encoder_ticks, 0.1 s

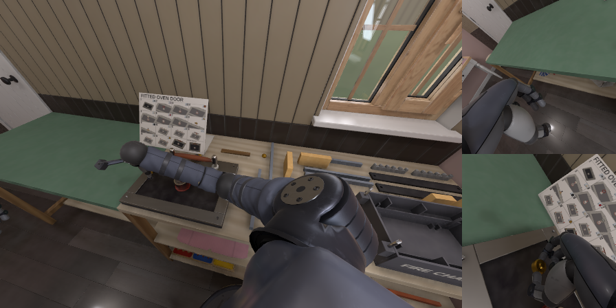R joints 44 16 -34 89 5 -98 53, 638 -185 96, -1 -1 -100, 89 -46 0, 11, tips 18 29 106, 18 64 108, 6 45 63, -10 43 55, -22 42 51. L joints 74 29 -63 61 59 -63 16, 738 209 154, 0 0 -100, -97 22 0, 29, tips 15 -24 125, 24 -69 125, 6 -69 126, -10 -40 66, -21 -39 60. Torso joints 658. Base. Head -51 42. Camera 103 -65 596, 47 -57 -67, -77 -63 0
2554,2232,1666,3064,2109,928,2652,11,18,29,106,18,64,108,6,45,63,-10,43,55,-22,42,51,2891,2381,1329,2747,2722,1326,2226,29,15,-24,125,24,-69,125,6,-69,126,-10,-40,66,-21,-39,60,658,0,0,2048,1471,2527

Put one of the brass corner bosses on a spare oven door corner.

2577,2173,1636,3006,2111,975,2627,0,17,32,105,19,58,106,6,44,63,-10,44,55,-21,42,51,2891,2381,1329,2747,2722,1326,2226,30,15,-24,125,24,-69,125,6,-69,126,-10,-40,65,-21,-39,59,658,0,0,2048,1471,2527
